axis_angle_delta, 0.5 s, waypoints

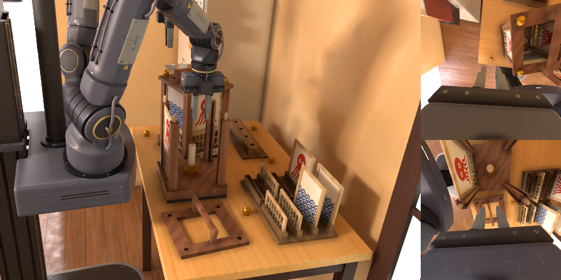R 353 -97 284, -1 0 -100, 100 -6 -1, 24. L 382 383 363, 1 0 -100, 0 -100 0, 20. Base. Camera -10 -1144 756, 32 84 -44, 94 -32 6

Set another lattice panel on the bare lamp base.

right position: 11.4 -13.0 -9.0; rotation: -0.37 -0.93 -0.03 0.3
left position: 0.0 0.0 0.0; gripper: 2.1
base: 0.0 0.0 0.0
